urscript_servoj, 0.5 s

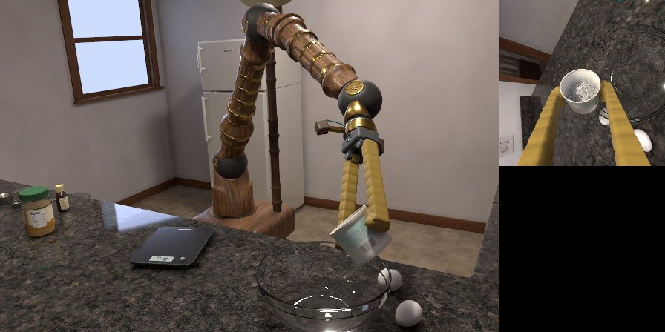R joints -54 34 81 -56 32 -46, 809 853 186, 73 26 -63, -34 -66 -67, 85. Camera 1533 1099 536, -80 -53 -28, -54 84 -6
servoj([-0.9451, 0.5921, 1.4145, -0.9688, 0.5627, -0.8033])
rq_move(101)

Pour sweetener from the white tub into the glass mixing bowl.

servoj([-0.9424, 0.5994, 1.4072, -0.9747, 0.5633, -0.6591])
rq_move(122)
